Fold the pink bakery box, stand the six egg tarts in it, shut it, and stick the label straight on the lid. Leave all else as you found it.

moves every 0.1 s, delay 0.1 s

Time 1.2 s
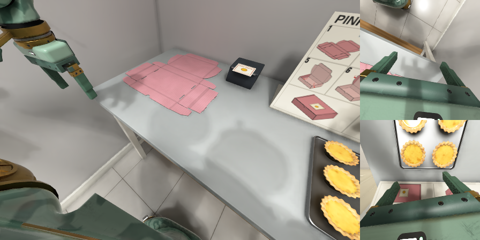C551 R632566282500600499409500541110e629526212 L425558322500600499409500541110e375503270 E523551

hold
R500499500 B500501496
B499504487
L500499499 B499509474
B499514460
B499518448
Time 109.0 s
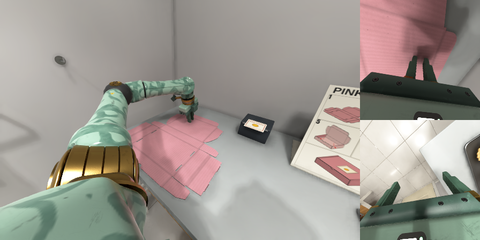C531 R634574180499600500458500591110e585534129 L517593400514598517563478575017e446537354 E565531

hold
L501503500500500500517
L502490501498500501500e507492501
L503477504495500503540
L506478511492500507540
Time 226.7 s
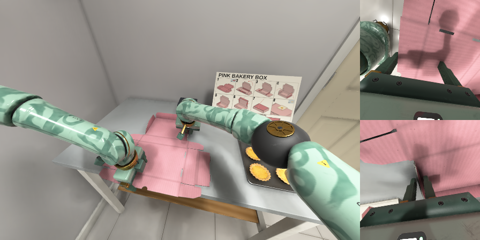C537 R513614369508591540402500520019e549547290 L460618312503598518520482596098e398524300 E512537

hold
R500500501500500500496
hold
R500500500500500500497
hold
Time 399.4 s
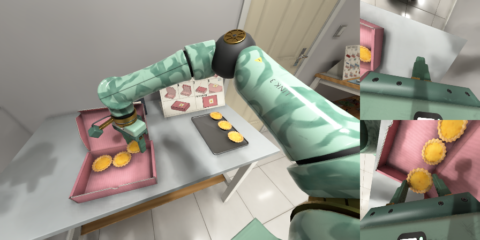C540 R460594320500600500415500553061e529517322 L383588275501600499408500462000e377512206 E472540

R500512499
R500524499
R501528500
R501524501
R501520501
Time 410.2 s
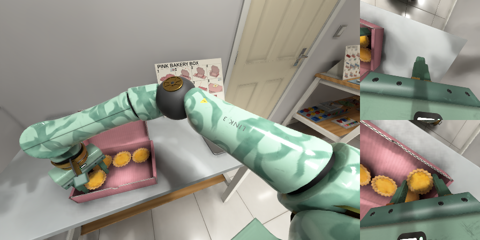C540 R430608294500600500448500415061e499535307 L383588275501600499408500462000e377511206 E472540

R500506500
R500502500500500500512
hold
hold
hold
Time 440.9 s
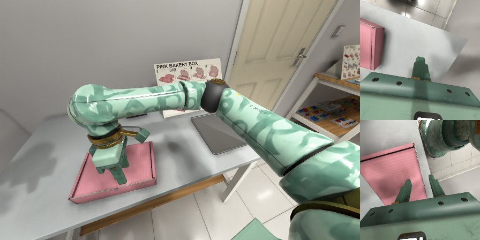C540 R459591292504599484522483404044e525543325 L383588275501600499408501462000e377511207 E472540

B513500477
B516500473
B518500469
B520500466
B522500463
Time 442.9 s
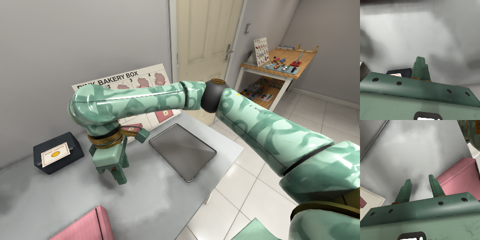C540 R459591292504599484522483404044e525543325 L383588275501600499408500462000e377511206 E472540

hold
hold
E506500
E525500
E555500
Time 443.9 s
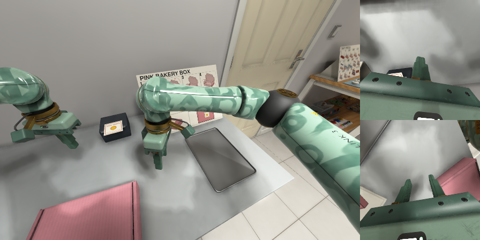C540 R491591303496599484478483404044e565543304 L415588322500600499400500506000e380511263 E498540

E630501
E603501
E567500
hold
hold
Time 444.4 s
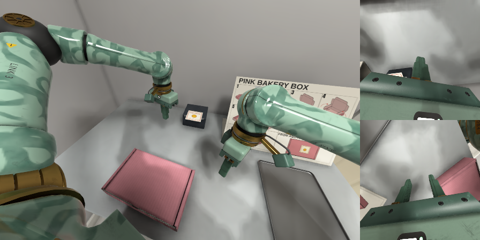C540 R538591294487599489425483436044e598543250 L488588354500600499424500565000e425511328 E535540

hold
hold
hold
hold
R497501521509494494497 L517499512497495495500
R494502544517489487500 L534499525494490489500
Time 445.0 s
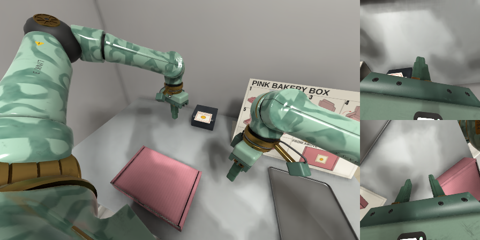C540 R542591292487599490422484440044e599543245 L495588355500600498427501568000e430511332 E538540

R491502556521486484497 L542500532492487486500
R491502556522486484494 L541500532492487486500
R491501555523486483500 L542498531492487486500
R491500555523486483500e483508509 L543498531493486485500e529523510
R490499556523485483500e472519513 L543498532493486485500e529530510
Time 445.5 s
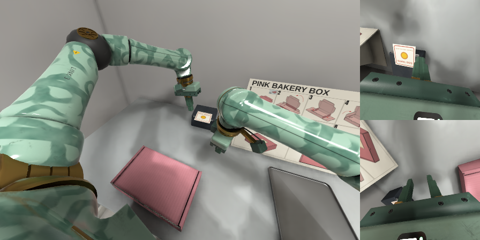C540 R537592320513595527441529425035e585546256 L516587370524596487417528548000e444517337 E538540

R489498557523485483495e471522510 L540499531493487486500e531529508
R488498556523486484500e472516508 L526498519495492491500e522518503
R489498551522486485500 L510499507499497496500
R493497532515491490500
R496498512507496495500
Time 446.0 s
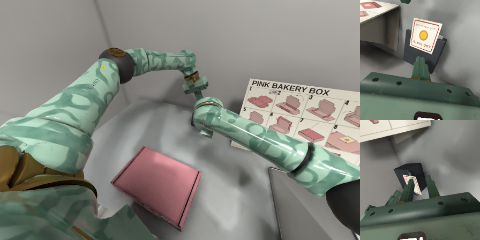C540 R533592348525573563472568432030e571553261 L530587381541590484416544533000e456528339 E538540

R499499502 L500499499
hold
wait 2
L500499499
L500498498
L500498498
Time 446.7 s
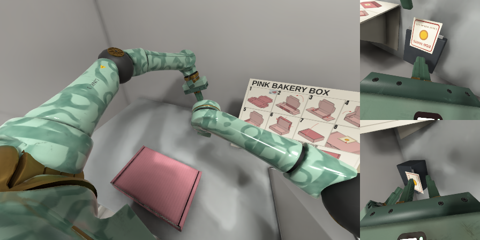C540 R532592349526571566475571434030e570553262 L530587380541590484416544533000e456527339 E538540

hold
hold
R504505508 L503511502e505511502
R508511516 L505522505e509520503
R509512519 L504522504
R508507518 L502513502
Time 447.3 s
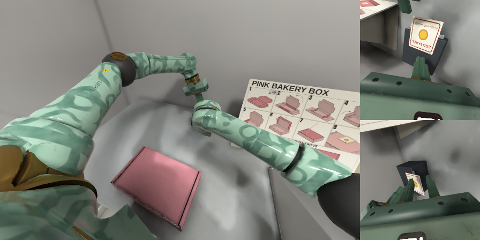C540 R534594353526571566475571434030e568554262 L531592381541590484416544533000e457531340 E538540

R505501515 L500505499
R505497513 L500505499
R503491510 L500505500
R502487505501501501489 L500505500e502500500
L500506500e502498499
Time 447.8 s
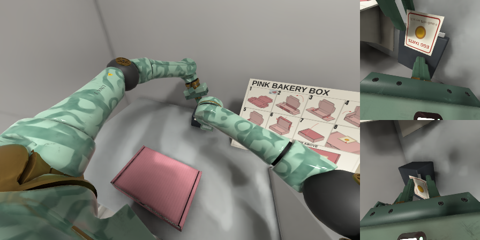C540 R537594360526571566475571434030e563554264 L532596382541590484416544533000e458534340 E538540

R500499498500500500485 L500507500
R499504497
R498505496500500500490
R499505496
R500502500
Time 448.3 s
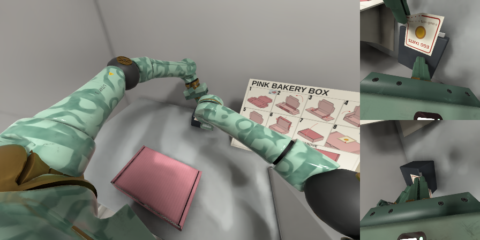C540 R536594359526571566474570434000e564554264 L532596382541590484416544533000e459533341 E538540

R500502499
hold
hold
R501500501
R501498502
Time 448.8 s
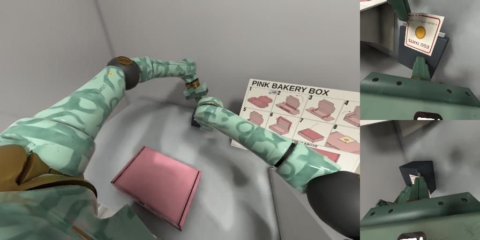C540 R536594359526570567474571435000e565554263 L532596382541590484416544533000e459533340 E538540

R501496502
R502494503
R502493503
R502491504
R501488503
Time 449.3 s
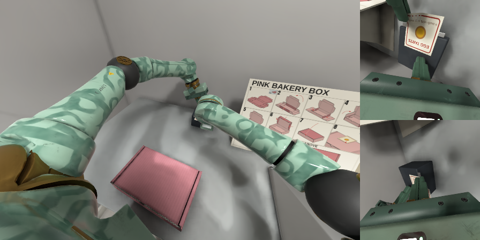C540 R537594359526572565474570433000e564554264 L532595382541590484416544532000e459533340 E538540

R501484502
R500477500
R499469497
R498462494
R497461492
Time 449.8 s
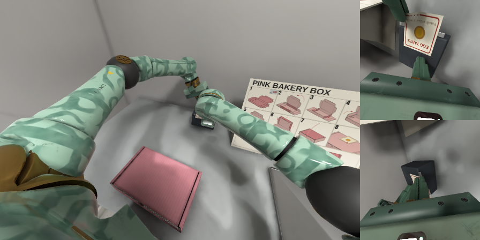C540 R537590359526573564474569432001e563551263 L532594382543589484417545532000e459532339 E538540

R498469494
L495519500
hold
hold
hold
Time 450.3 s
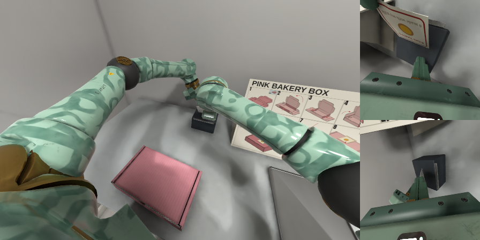C540 R536580358526571566474571434000e565547264 L531596382541590484416544533000e459533341 E538540

hold
hold
R501502502
hold
R501501502
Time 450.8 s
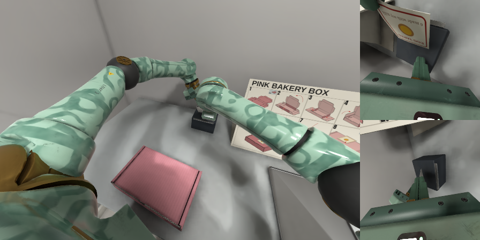C540 R536580358526571566474571435000e565548264 L531596382541590484416544533000e459533341 E538540

hold
hold
R498487496e503490500 L501493501500500500525
R496476491 L501478501500500500540
R497478491 L502464500501500500540
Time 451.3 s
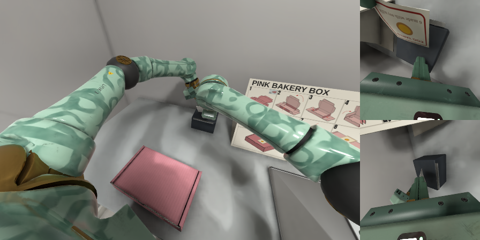C540 R536576357526571566474571434000e565546263 L531594381541590483416544532000e458532340 E538540

L500463498501500500540e497487497
L500477499500500500540e499495499
L499492501500500500525e498501500
Le499501500
hold
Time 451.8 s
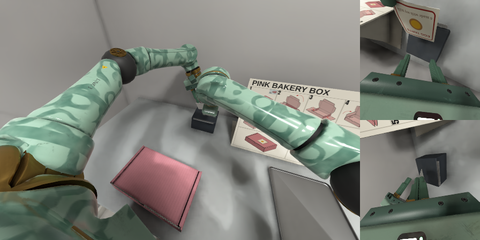C540 R535573355526571566474571434000e567543263 L531583382541590484416544533050e458528339 E538540

hold
hold
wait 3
R499499498
hold
hold
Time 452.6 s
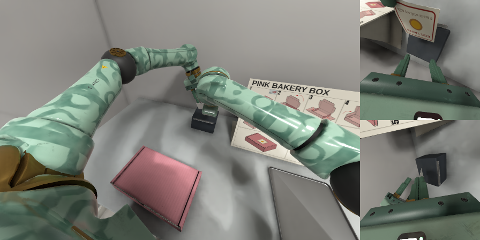C540 R535573355526571566474571434000e567543263 L531582382541590484416544533050e458528339 E538540

R500499499
hold
hold
B497499506
B490495519
B480491536
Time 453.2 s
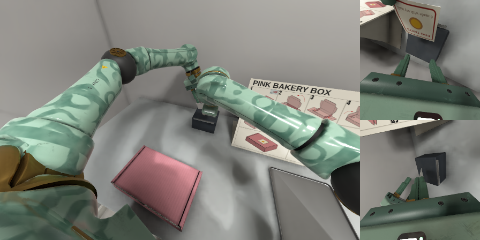C540 R535573355526571566474571434000e567543263 L531583381540590484416544533050e458528340 E538540

B472487552
B466484563
B463481570
B461480573
B463481570
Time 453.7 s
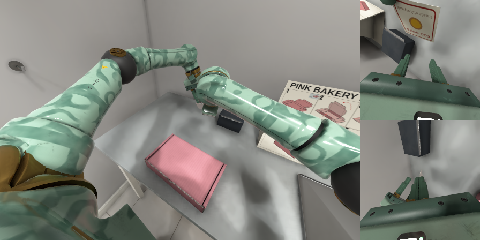C540 R535573355526571566474571434000e569543263 L531583382541590484416544533050e462528342 E538540

B466483564
B471486555
B478490541
B487495525
hold
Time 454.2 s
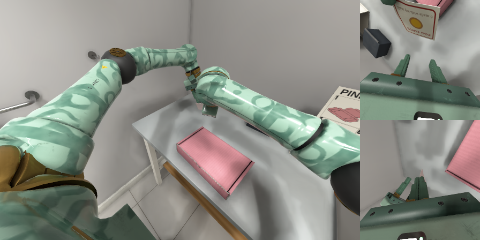C540 R535573355526570566474571434000e568543264 L532582382541590484416544533050e460528341 E538540

hold
hold
hold
hold
hold
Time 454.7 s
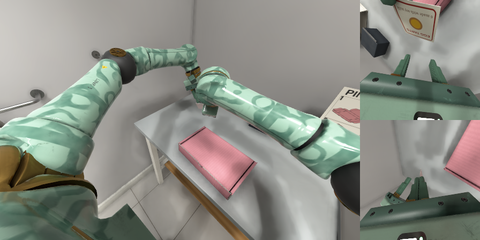C540 R535573355526571566474571434000e567543263 L531582382541590484416544533050e458528339 E538540

hold
hold
hold
R504498477501507501500
R508498454502514502500
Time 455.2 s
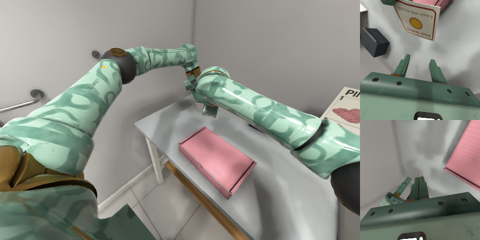C540 R535573354526571566473571435000e567543263 L531583382541590484416544533050e458528339 E538540

R510497442503517502500
R509497441502517503500e523489491
R509497442501518503500e520479491
R509497442501518502500e515468491
R509498441502518502500
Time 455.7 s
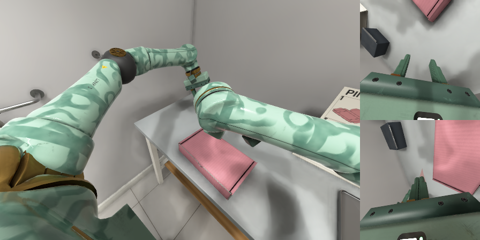C540 R540571325541570559452571449000e580539258 L531582382541590484416544533050e458528339 E538540

R509498445501517502500
R506499463500512502500
R503499485
hold
hold
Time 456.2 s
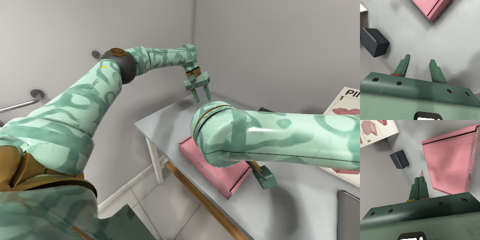C540 R543571307550570551442571461000e583523254 L531582382541590484416544533050e458528339 E538540

R499514499
R499530499e498522506
R500537500e500529506
R500534500e499527505
R500525499e499519503
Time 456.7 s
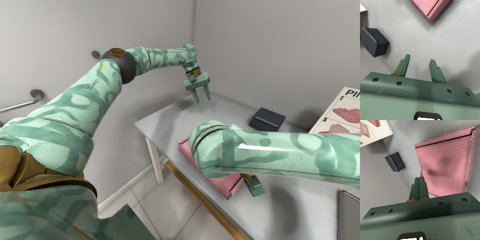C540 R543582307550570551442571460000e583530256 L531583382541590484416544533050e458528339 E538540

R498517498e498512502
R496511496500500500500e497507502
R494509495
R493510494
R493511494
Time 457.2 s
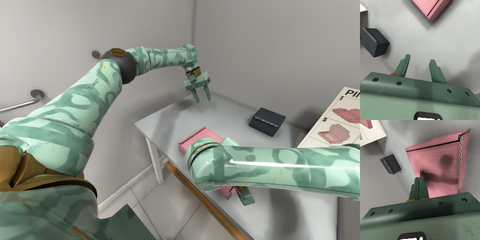C540 R541591306551570551442571460000e582537257 L531583382541590484416544533050e458528339 E538540

R494511494
R495512495
R496512497
R497512498
R498510498
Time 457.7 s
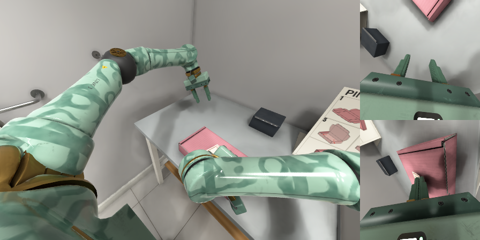C540 R538597304551570551442571460000e579539259 L531583382541590484416544533050e458528339 E538540

R499508498500500500510
R500503500500500500509
R502498501500500500508
R503496501
R502496500
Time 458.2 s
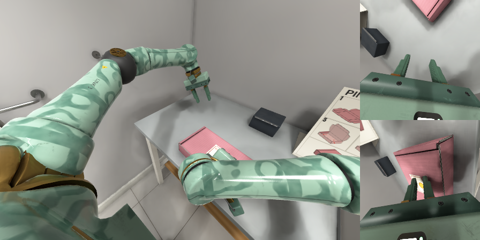C540 R539599304550570551442571460016e578541259 L531583382541590484416544533050e458528339 E538540

R496496496
R490495491
R491496492
Re498500501
hold
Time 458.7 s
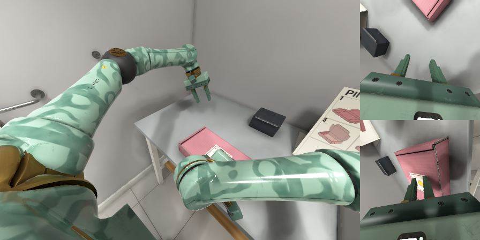C540 R536597302551570551442571460016e577538260 L531583382541590484416544533050e458528339 E538540

R500500500
R499499500500500500506
R497493499497500503500
R497489499493500507504
R502492504486500513500
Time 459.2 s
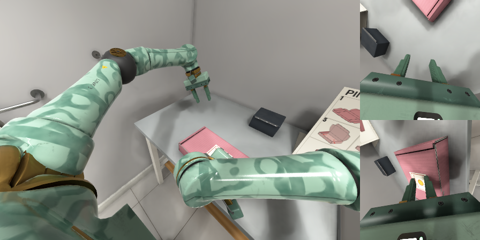C540 R536596302548573549440568458026e577539260 L531583382541590484416544533050e458528339 E538540

R507499509481499518505
R510503512479499521500e523531487
R510503512479499521504e515527490
R509502511478499521500e507520494
R508502511480499520500
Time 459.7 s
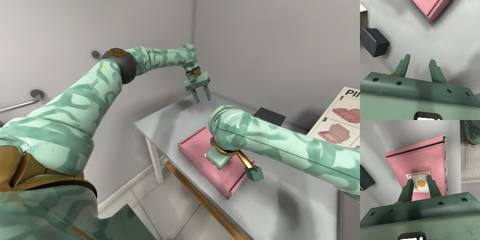C540 R539596307519596519424527441035e587548254 L531583382541590484416544533050e458528339 E538540

R506509508485499515500
R503515504491499509500
R501514501
R500510500
R500508500
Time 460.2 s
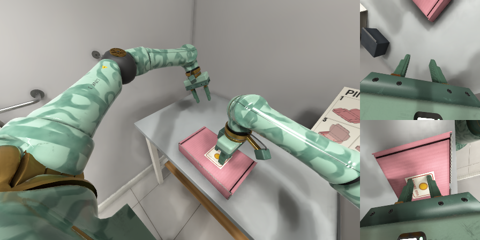C540 R541601310500600500422500437035e586555254 L531583382541590484416544533050e458528339 E538540

R500506500
R499498500
R496491503
R486490516
R477495527
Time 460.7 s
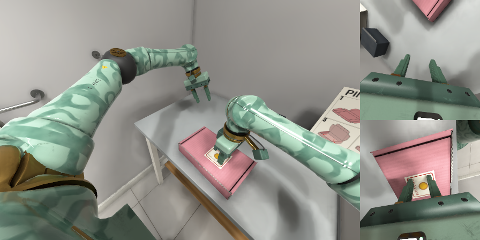C540 R540600311500600500422500437035e585555254 L531583382541590484416544533050e458528339 E538540

R481502521
R492507509
R500508501
R501507500
hold
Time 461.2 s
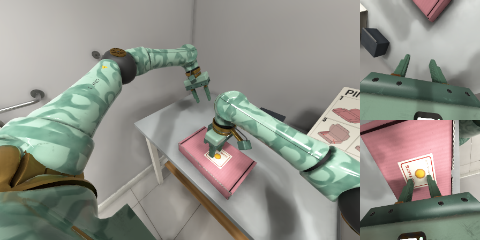C540 R534602318500600500422500437035e576555259 L531583382541590484416544533050e458528339 E538540

hold
hold
hold
R500485498
R502467495499500501512e506481500
R507459486
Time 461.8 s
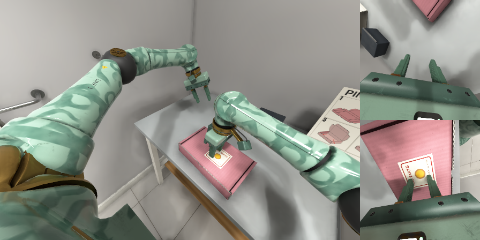C540 R535601318501600500422501437035e576554259 L531583382541590484416544533050e458528339 E538540

R512463476500500500522
R517468470
R518469468500500500511
R518469467
R517471468
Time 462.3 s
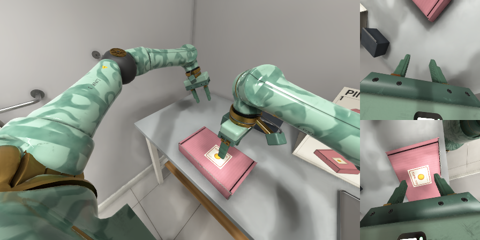C540 R541582307500600501422501437070e589541253 L531583382541590484416544533050e458528339 E538540

R511482479
R504493492
R500499499
hold
hold
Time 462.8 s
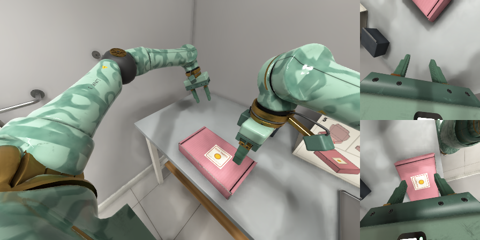C540 R546575298500600501422500437070e596534247 L531583382541590484416544533050e458528339 E538540

hold
hold
hold
hold
hold
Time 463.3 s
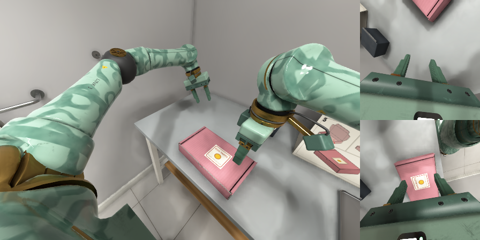C540 R546575298500600500422500437070e596534248 L531583382541590484416544533050e458528339 E538540

hold
hold
hold
hold
hold
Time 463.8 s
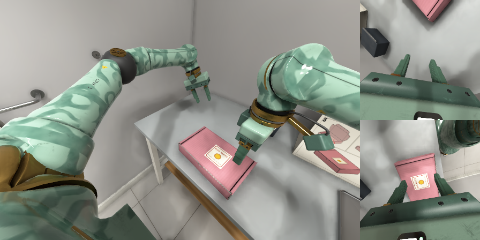C540 R546575298500600500422500437070e596534248 L531583382541590484416544533050e458528339 E538540

done
